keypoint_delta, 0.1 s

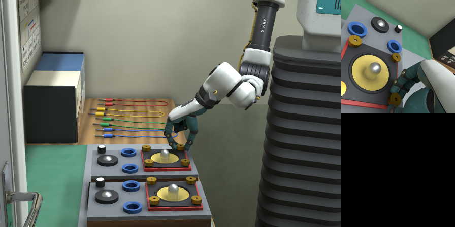R 49 565 1331, 0 100 -1, -97 0 23, 16, tips 15 30 124, 23 62 125, 6 60 125, -10 41 56, -22 41 51. Base. Camera 697, 1 34 94, 100 -4 0

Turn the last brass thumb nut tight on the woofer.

R499500499506500511493500491t501498500i500505500m500505500r500499501l500499501
